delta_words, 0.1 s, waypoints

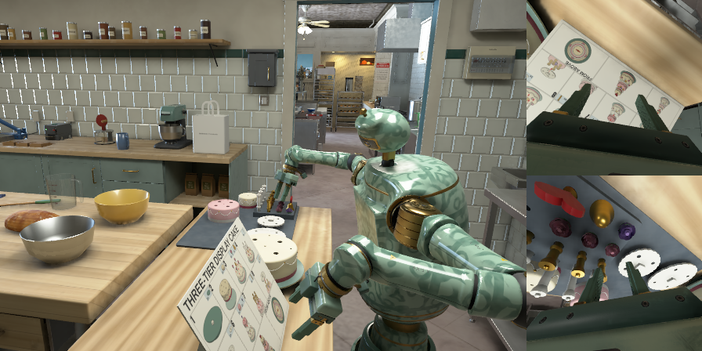R 83 533 1620, -32 92 -23, 57 0 -82, 41. L 80 503 703, -51 81 29, 2 34 -94, 80. Base. Camera 637, 0 26 97, 100 -1 0

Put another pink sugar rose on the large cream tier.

R down 43 tipright 1 L right 0 ccw 1 B500500500
